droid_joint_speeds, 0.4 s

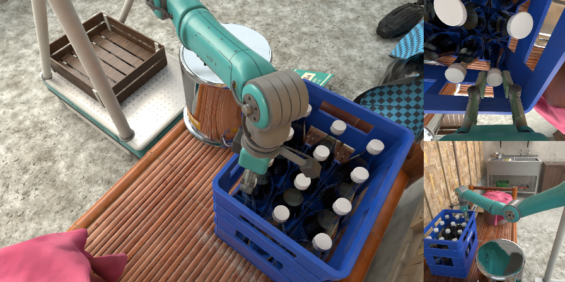R joints 25 50 52 -5 -99 142, 991 -341 325, 0 -9 -100, 22 -97 9, 30. Camera 1089 -578 867, -34 41 -85, 79 62 -2

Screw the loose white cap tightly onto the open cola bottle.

[0.00, -0.01, 0.02, 0.00, 0.00, 0.42, 0.74]
